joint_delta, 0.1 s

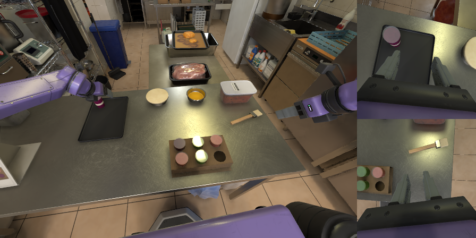R joints 110 114 102 133 66 106 -23, 367 -420 233, 50 9 -86, 17 -98 0, 30. L joints 124 42 46 88 77 51 32, 682 267 140, 59 -2 -81, -3 -100 1, 70. Torso joints 744. Base. Head -10 51. Camera 125 -12 575, 62 -11 -77, -17 -99 0

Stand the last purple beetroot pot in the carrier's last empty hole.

L422464525305572502393500 B500500500
